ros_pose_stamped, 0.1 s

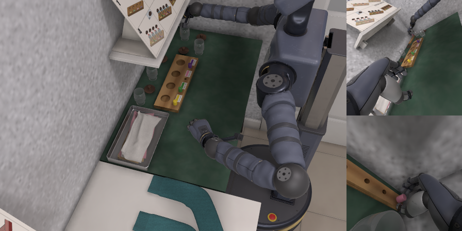R 692 -478 41, 26 -24 -94, 96 -5 28, 30, tips 15 24 125, 24 69 125, 6 69 125, -10 41 66, -21 39 60. L 299 269 157, 21 -27 -94, -57 74 -35, 40, tips 15 -19 124, 21 -74 125, 4 -74 126, -13 -75 122, -28 -77 110. Base. Camera 67 1087 1372, 24 -57 -79, -94 -33 -5
right_pose: {position: {x: 0.6925, y: -0.4784, z: 0.0405}, orientation: {x: 0.726, y: 0.664, z: 0.015, w: 0.179}}
right_gripper: {position: 0.0302}
right_thumb: {thumb_x: 0.0150, thumb_y: 0.0241, thumb_z: 0.1246}
right_index: {index_x: 0.0236, index_y: 0.0694, index_z: 0.1253}
right_middle: {middle_x: 0.0059, middle_y: 0.0692, middle_z: 0.1250}
right_ring: {ring_x: -0.0099, ring_y: 0.0407, ring_z: 0.0663}
right_little: {little_x: -0.0215, little_y: 0.0390, little_z: 0.0597}
left_pose: {position: {x: 0.2994, y: 0.2693, z: 0.1568}, orientation: {x: -0.317, y: 0.932, z: -0.166, w: 0.057}}
left_gripper: {position: 0.0401}
left_thumb: {thumb_x: 0.0147, thumb_y: -0.0192, thumb_z: 0.1244}
left_index: {index_x: 0.0210, index_y: -0.0743, index_z: 0.1251}
left_middle: {middle_x: 0.0036, middle_y: -0.0744, middle_z: 0.1255}
left_ring: {ring_x: -0.0126, ring_y: -0.0751, ring_z: 0.1217}
left_little: {little_x: -0.0275, little_y: -0.0767, little_z: 0.1095}
base: {forward: 0.0000, left: 0.0000, turn_left: 0.000}

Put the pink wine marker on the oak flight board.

right_pose: {position: {x: 0.6926, y: -0.4784, z: 0.0384}, orientation: {x: 0.726, y: 0.664, z: 0.015, w: 0.179}}
right_gripper: {position: 0.0306}
right_thumb: {thumb_x: 0.0153, thumb_y: 0.0235, thumb_z: 0.1246}
right_middle: {middle_x: 0.0059, middle_y: 0.0691, middle_z: 0.1250}
right_ring: {ring_x: -0.0099, ring_y: 0.0408, ring_z: 0.0664}
right_little: {little_x: -0.0211, little_y: 0.0391, little_z: 0.0591}
left_pose: {position: {x: 0.2993, y: 0.2694, z: 0.1568}, orientation: {x: -0.317, y: 0.932, z: -0.166, w: 0.057}}
left_gripper: {position: 0.0400}
left_thumb: {thumb_x: 0.0148, thumb_y: -0.0198, thumb_z: 0.1244}
left_middle: {middle_x: 0.0036, middle_y: -0.0745, middle_z: 0.1255}
left_little: {little_x: -0.0274, little_y: -0.0764, little_z: 0.1095}
